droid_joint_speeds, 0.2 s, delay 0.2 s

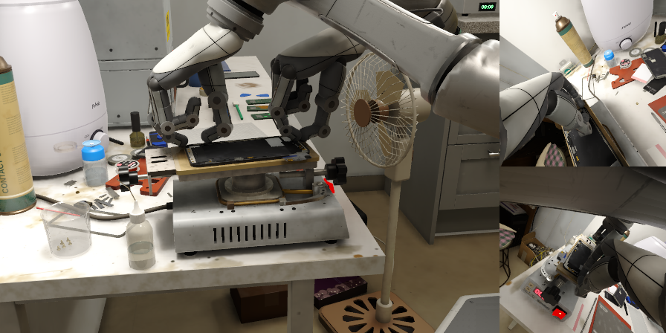R joints 83 14 -77 98 35 -87 91, 634 185 109, 17 3 -98, 97 19 17, 0, tips 18 43 122, 20 55 123, 7 48 68, -11 47 60. L joints 59 38 -38 92 44 -90 46, 762 189 111, -9 0 -100, -100 4 9, 6, tips 17 -35 122, 18 -67 124, 7 -47 80, -11 -44 71. Torso joints 563. Camera 756 804 325, -9 -92 -38, -99 10 -2

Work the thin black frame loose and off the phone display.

[0.00, 0.00, 0.00, 0.00, 0.00, 0.01, 0.00, 1.00, 0.000, 0.000, 0.000, 0.000, 0.000, 0.000, 0.000, 0.000, 0.000, 0.000, 0.000, 0.000, 0.04, -0.02, -0.01, -0.08, 0.07, 0.07, -0.15, 0.97, 0.000, 0.000, 0.000, 0.000, 0.002, -0.005, 0.000, 0.000, 0.000, 0.000, 0.000, 0.000, 0.000]
